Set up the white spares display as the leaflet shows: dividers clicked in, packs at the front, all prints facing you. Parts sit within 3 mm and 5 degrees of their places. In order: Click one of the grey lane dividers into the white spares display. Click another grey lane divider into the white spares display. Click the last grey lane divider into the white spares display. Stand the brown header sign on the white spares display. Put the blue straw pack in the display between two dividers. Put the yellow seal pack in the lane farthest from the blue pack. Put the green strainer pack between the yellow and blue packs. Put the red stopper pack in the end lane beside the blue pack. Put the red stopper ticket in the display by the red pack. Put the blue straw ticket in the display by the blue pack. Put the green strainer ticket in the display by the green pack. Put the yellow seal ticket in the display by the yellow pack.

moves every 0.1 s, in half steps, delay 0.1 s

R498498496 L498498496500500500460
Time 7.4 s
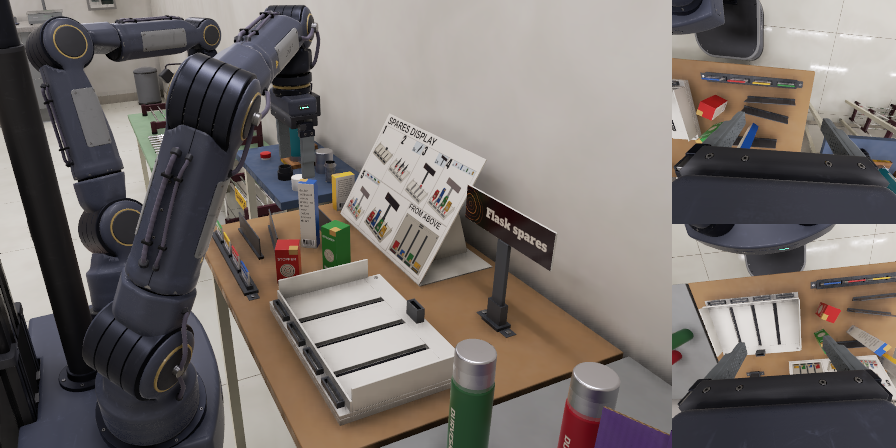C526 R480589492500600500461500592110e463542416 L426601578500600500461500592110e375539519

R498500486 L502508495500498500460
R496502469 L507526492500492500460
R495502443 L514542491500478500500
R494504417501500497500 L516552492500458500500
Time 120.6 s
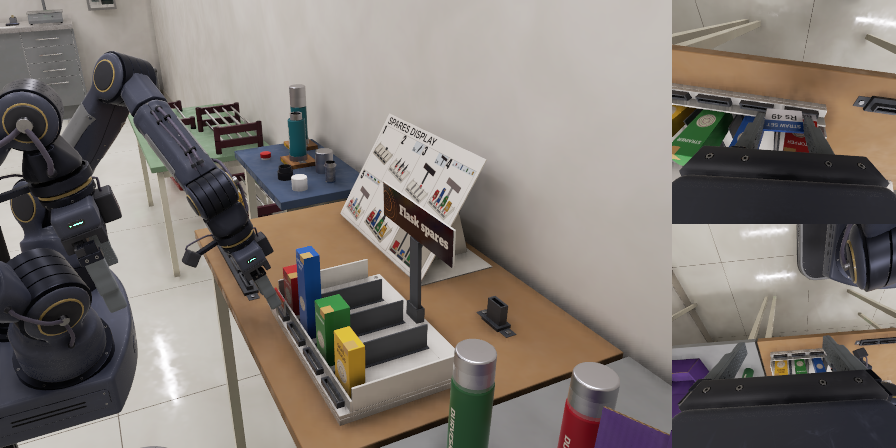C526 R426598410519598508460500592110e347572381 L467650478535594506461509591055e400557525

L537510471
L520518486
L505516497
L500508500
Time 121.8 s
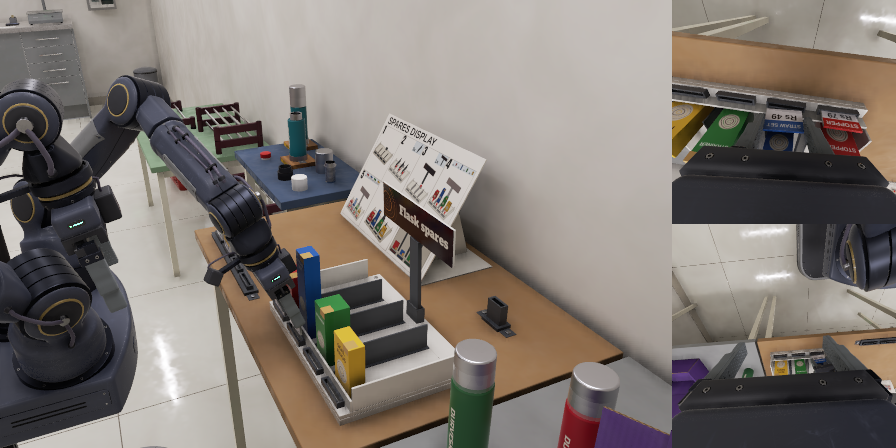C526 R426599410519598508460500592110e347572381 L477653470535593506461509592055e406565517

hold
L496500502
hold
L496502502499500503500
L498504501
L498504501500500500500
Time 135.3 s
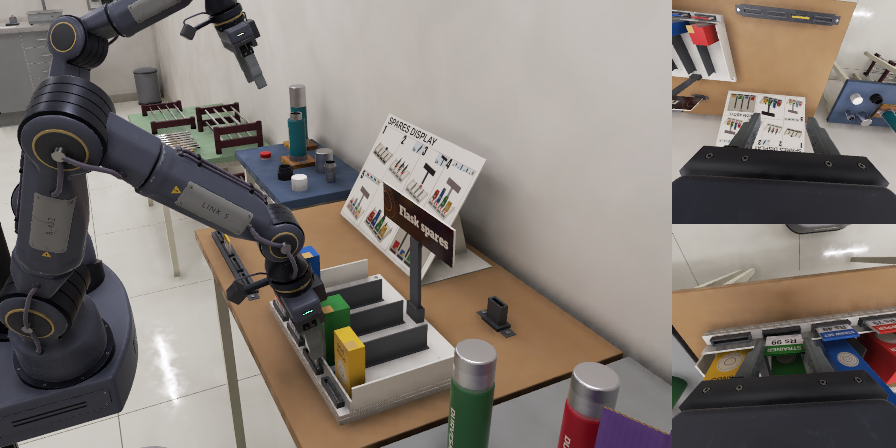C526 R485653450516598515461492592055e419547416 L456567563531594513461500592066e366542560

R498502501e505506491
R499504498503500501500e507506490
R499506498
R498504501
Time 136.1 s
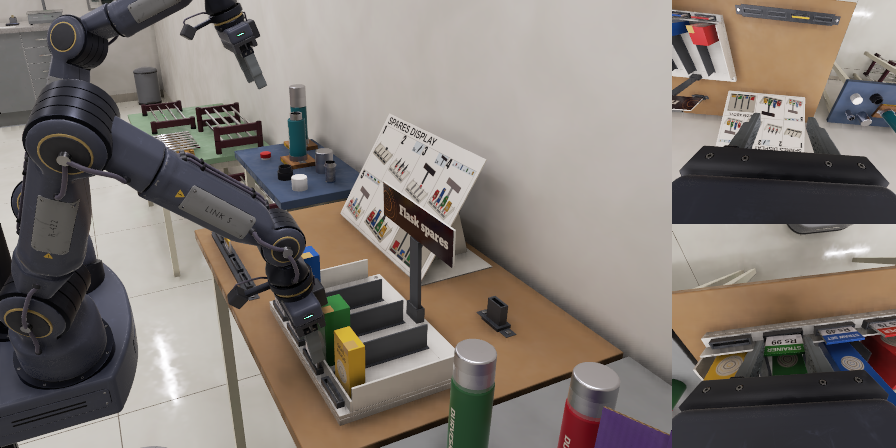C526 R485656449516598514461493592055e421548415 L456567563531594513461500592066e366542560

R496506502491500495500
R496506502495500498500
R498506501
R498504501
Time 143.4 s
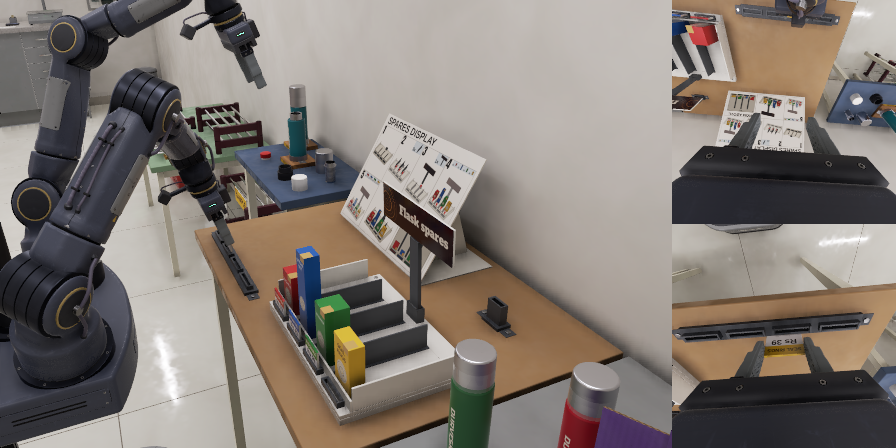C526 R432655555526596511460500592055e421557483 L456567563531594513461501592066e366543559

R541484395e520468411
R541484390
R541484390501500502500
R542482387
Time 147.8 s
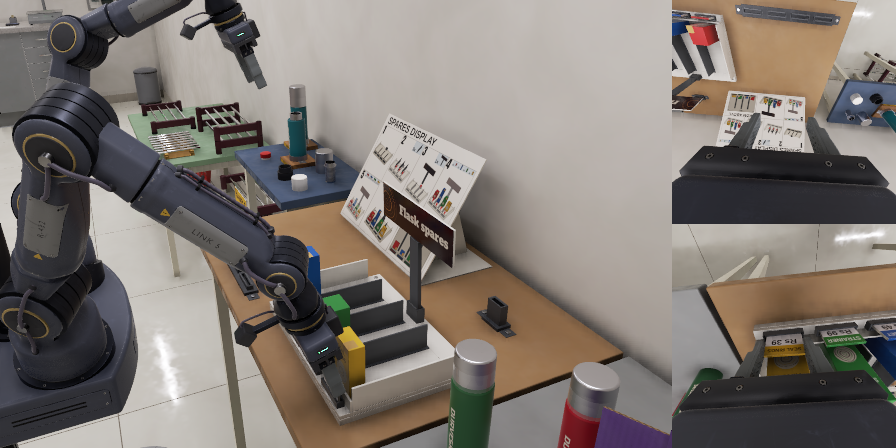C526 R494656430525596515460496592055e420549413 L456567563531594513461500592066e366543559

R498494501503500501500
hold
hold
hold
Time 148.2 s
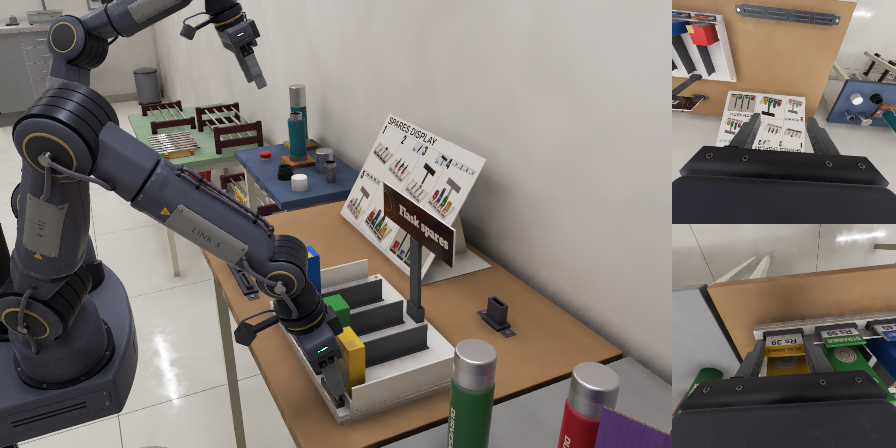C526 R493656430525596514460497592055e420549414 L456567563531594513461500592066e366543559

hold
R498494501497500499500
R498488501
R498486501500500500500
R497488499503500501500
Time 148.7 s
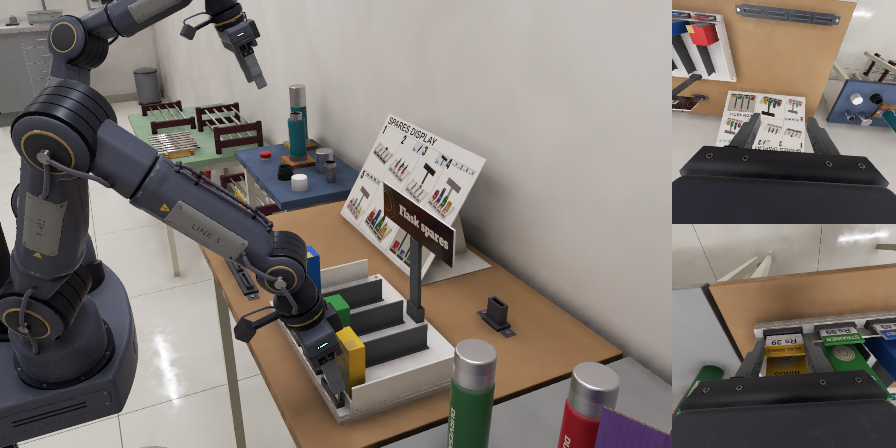C526 R493655430525596513460498592055e419548414 L456567563531594513461500592066e366543559

R497492499506500504500
R498496501509500505500
hold
hold
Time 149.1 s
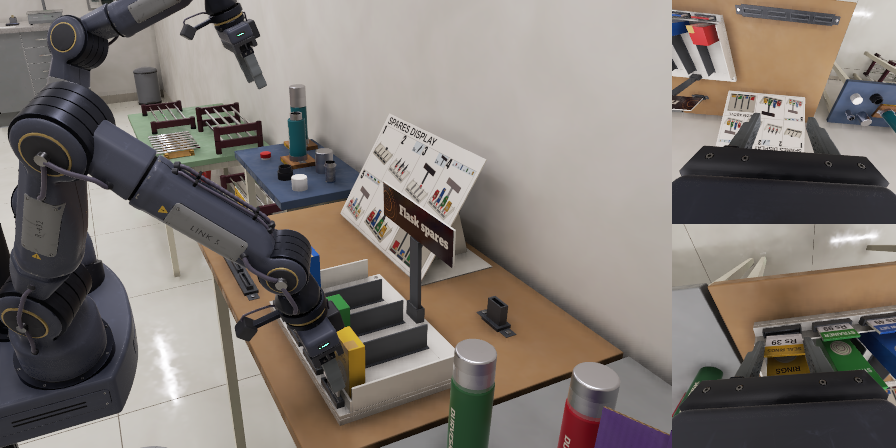C526 R493653430523596517461493592055e419548413 L456567563531594513461500592066e366543559

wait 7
R499498498
R498500496503500501500
R497504499
R497504499
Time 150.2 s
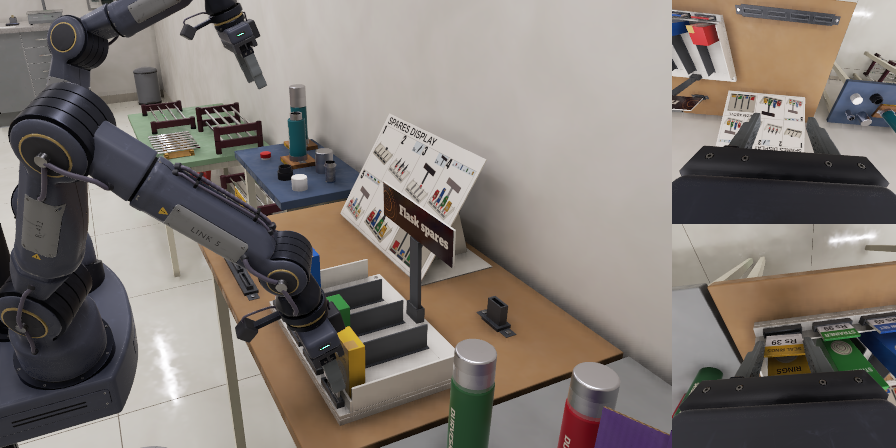C526 R494654429522596518460492591055e419549413 L456567563531594513461500592066e366543559

R498504501
R497504499
R497504499497500499500
R497504499494500496500
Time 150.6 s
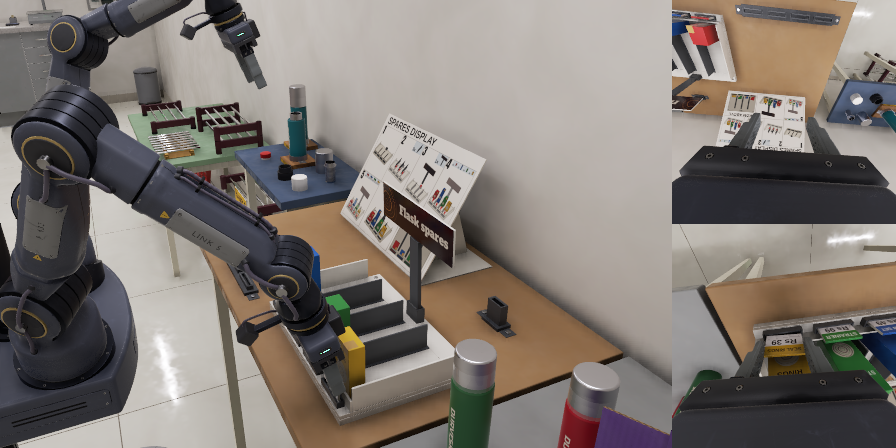C526 R494655429522596519461491591055e420549412 L456567563531594513461500592066e366543559

R496506502489500496500
R496506502489500496500
R496506502492500497500
R496506502
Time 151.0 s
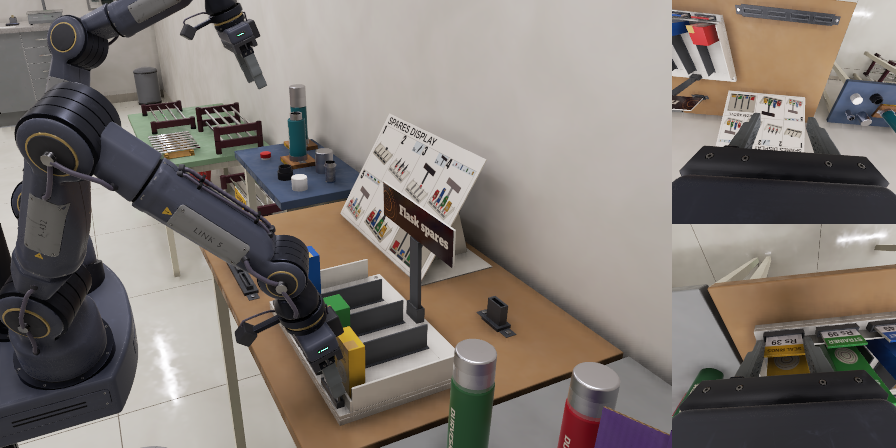C526 R493657429525596513460498592055e420549414 L456567563531594513461500592066e366543559

R497504499497500499500
R497502499
hold
hold
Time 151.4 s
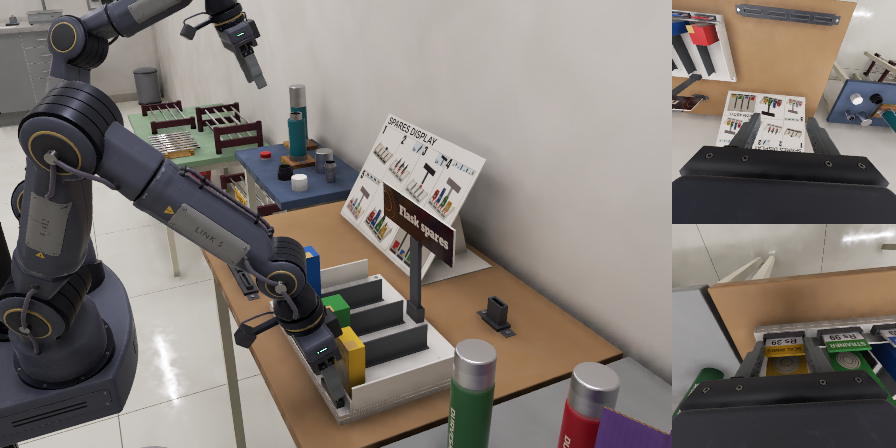C526 R493658429526596511460500592055e421549415 L456567563531594513461500592066e366543559

hold
hold
R497498499500500500511
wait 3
R498498501
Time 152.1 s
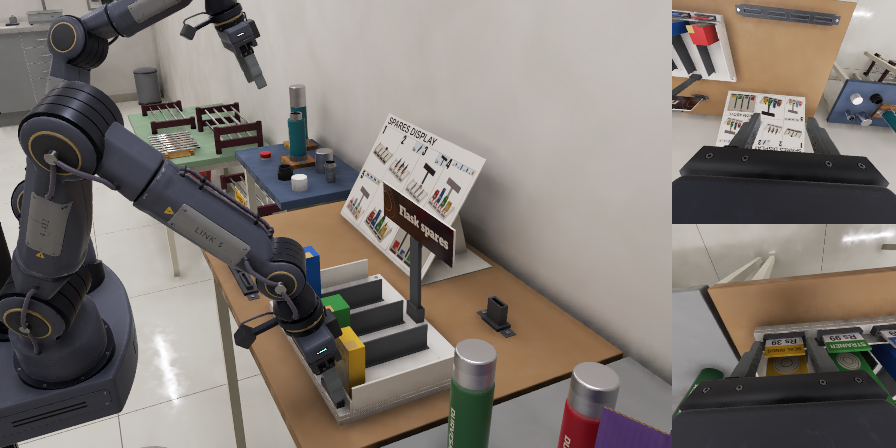C526 R493658429526596511460500592064e421549415 L456567563531594513461500592066e366543559

hold
R498490501
R498472501
R488456499499500503500
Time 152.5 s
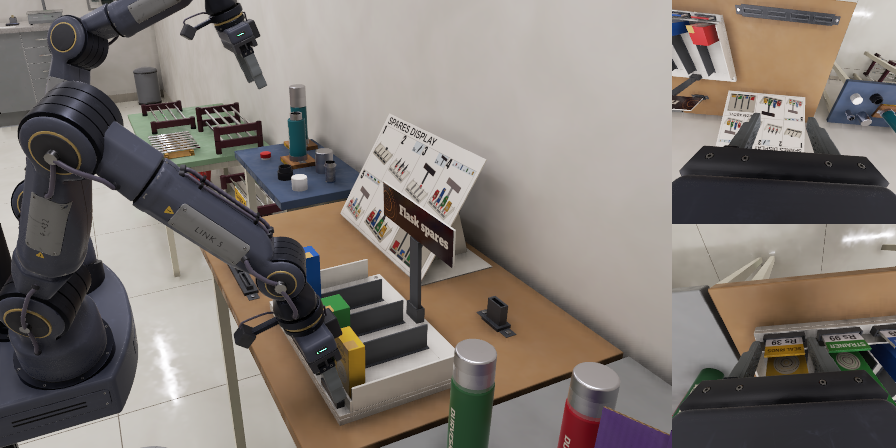C526 R493657429526596511460500592066e420548415 L456567563531594513461500592066e366543559

R468448497498500505500
R438452496494500511500
R404462494491500519500
R392472491493500519500
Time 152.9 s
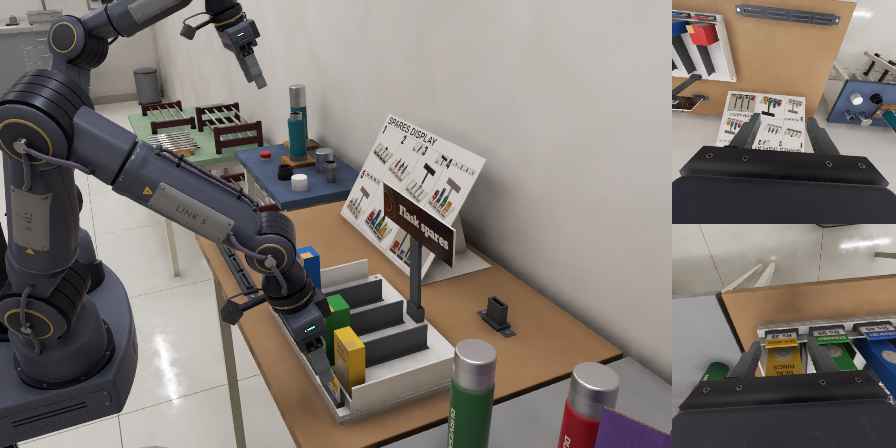C526 R487648429521597509460500592066e411544415 L456567563531594513461500592066e366543559

R404480494496500511500
R432486497
R464492499
R484496499
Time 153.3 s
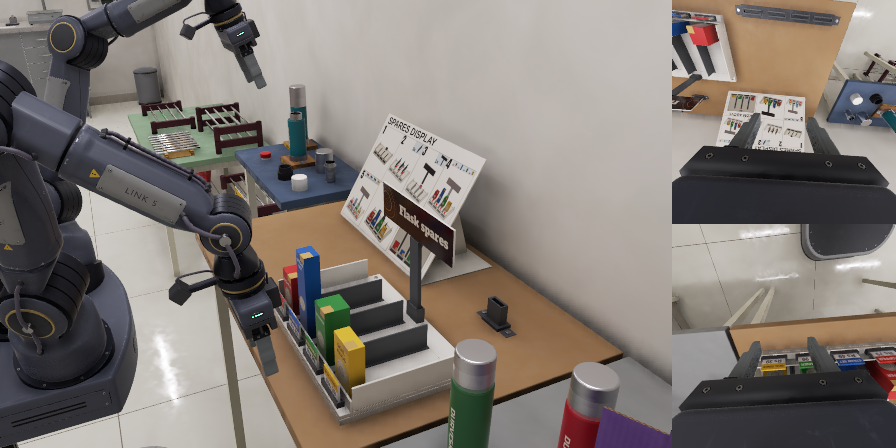C526 R467643428513599505461500592066e396540414 L456567563531594513461501592066e366543559

hold
hold
hold
R508488512500502500460
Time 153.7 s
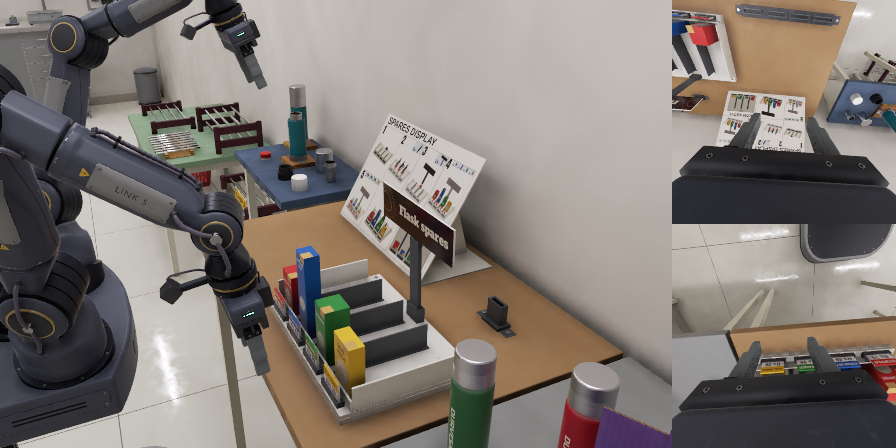C526 R465642427513599505460500592066e394540414 L456567563531594513461500592066e366543559

R520476524500508500500
R535462537499522503500
R546450547499538503500
R549448552500552504500
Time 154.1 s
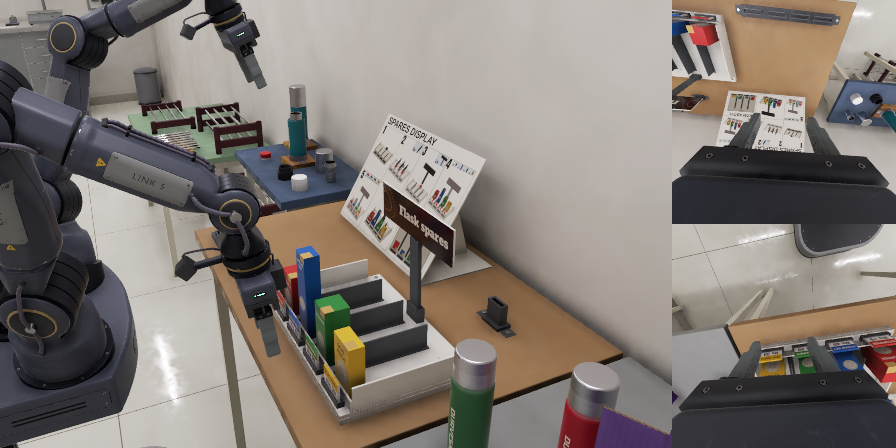C526 R471636433512599503472500596062e397541414 L456567563531594513461500592066e366543559

R547448553500562504500
R545448549500564504500
R545448549500566504500
R548448550503568505500
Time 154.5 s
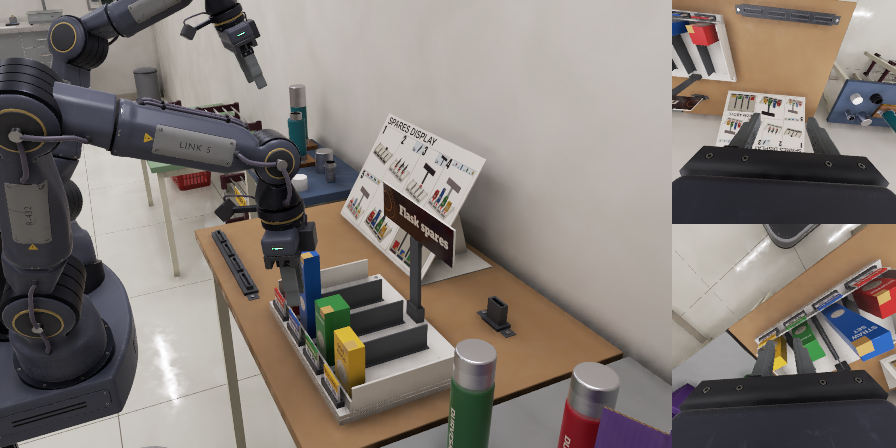C526 R482625444509600498517500599026e406542417 L456567563531594513461500592066e366543559

R548450550503566505500
R548448550503566505500
R547448553504566503500
R547448553505566502500
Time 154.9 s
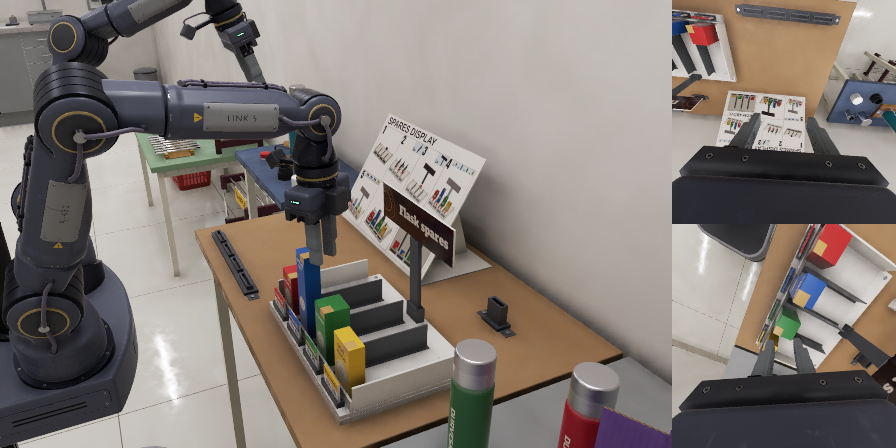C526 R493614456503600497562501578026e419545424 L456567563531594513461500592066e366543559

R548450550504564503500
R548450550504552503500
R545452549503538501500
R535462537502522499500
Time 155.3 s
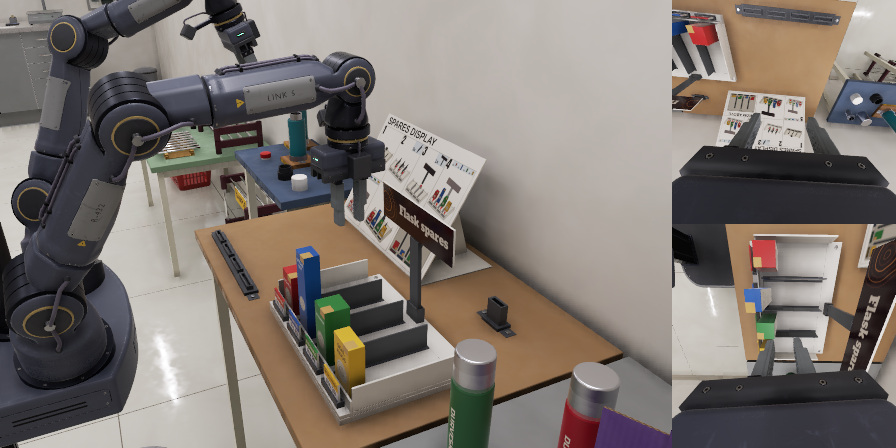C526 R504603467500600499589501545026e431550435 L456567563531594513461500592066e366543559

R519478522
R507488510
hold
hold
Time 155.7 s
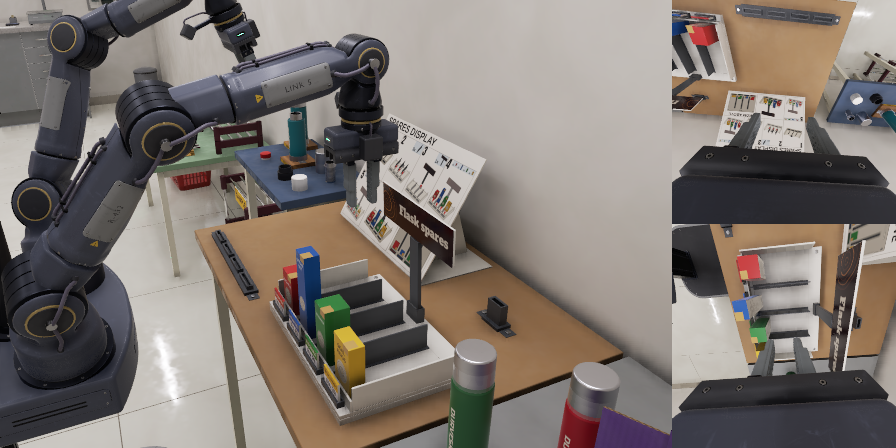C526 R508599472500600500592500540026e437554442 L456567563531594513461501592066e366543559

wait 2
R499498498500502500500
hold
R497500499
R497500499
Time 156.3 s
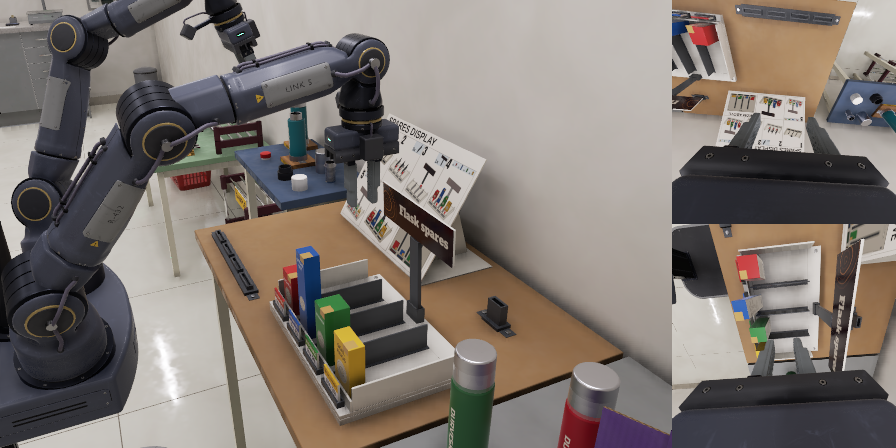C526 R508599471500600500592500539026e437554442 L456567563531594513461501592066e366543559

hold
hold
B504500500
B516500500
R500500500 B532500500
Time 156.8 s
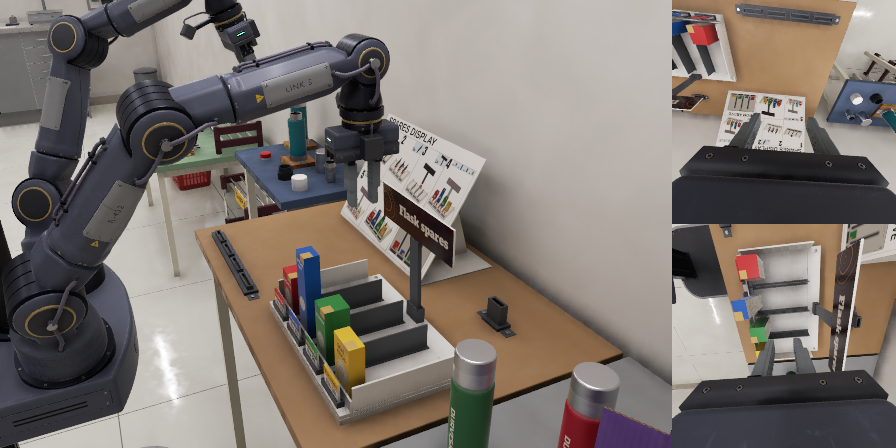C526 R509599471500600500592500539026e437554442 L457567563532594513461501592066e366543560

B544500500
B548500499
B545500499
B533500500
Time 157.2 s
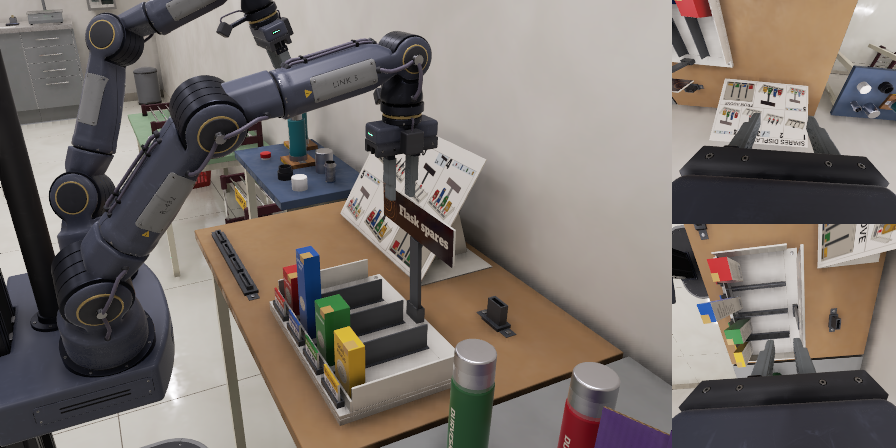C526 R527599479500600500592500539026e453555449 L476568571531594513461500592066e382543566

B518500500
hold
hold
hold
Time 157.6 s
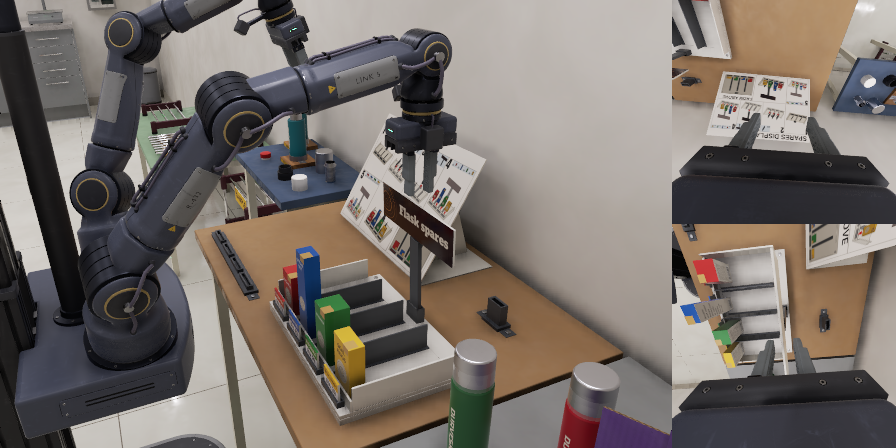C526 R533599481500600500592500539026e461554452 L481567573531594513461501592066e390542570

hold
hold
hold
hold
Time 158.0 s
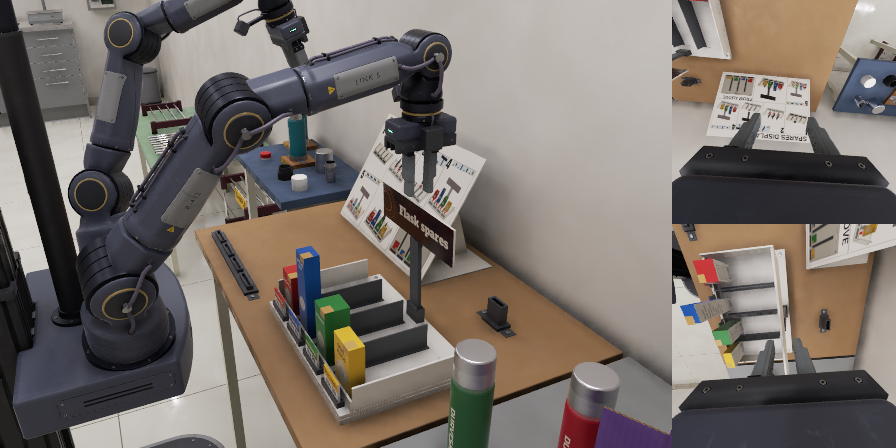C526 R533599481500600500592500539026e461554452 L481567573531594513461500592066e391543570

R498516501
R501534502
R504542503
R502540504
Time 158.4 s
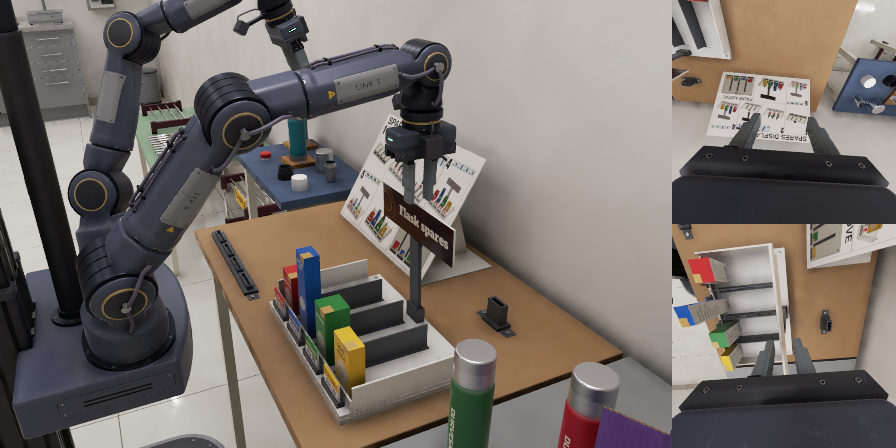C526 R533604482500600500592500539026e461554452 L481567573531594513461501592066e390543570

R499534503502498499500
R498526501
R500516500
hold
